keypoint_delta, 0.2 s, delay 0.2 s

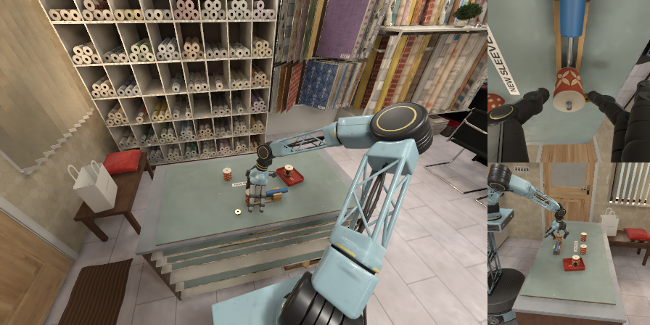R 35 761 646, -28 96 -9, 19 -4 -98, 68, tips 0 -46 175, 30 117 164, 0 44 178, -30 119 162. Base. Camera 1692, 0 64 76, 100 0 0

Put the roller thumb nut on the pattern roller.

R469454476522504491517506519t500509500i500508493m500492500r500506495 B500500500
